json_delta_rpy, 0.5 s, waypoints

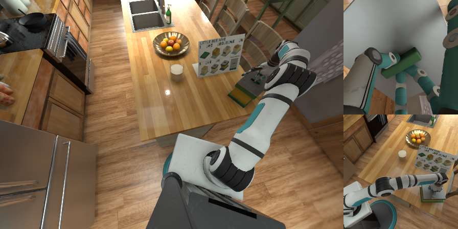R 746 -233 195, 1 -3 -100, 84 -54 3, 13, tips 0 -16 146, 96 -31 142, 8 11 146, -8 12 146, -89 -29 145. Base. Camera 3 203 860, 40 12 -91, 29 -96 0

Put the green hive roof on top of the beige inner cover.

{"arm": {"position": {"x": -0.1, "y": -1.0, "z": -15.6}, "rotation": {"roll": 2.0, "pitch": 0.4, "yaw": 0.0}, "grip": 0.10, "thumb": {"thumb_x": 0.0, "thumb_y": 30.0, "thumb_z": -23.8}, "index": {"index_x": -0.3, "index_y": 0.1, "index_z": 0.2}, "middle": {"middle_x": 5.0, "middle_y": -23.0, "middle_z": -11.0}, "ring": {"ring_x": -5.0, "ring_y": -23.0, "ring_z": -11.0}, "little": {"little_x": -0.6, "little_y": -0.1, "little_z": -0.2}}, "base": {"forward": -0.2, "left": 0.0, "turn_left": 0.0}}
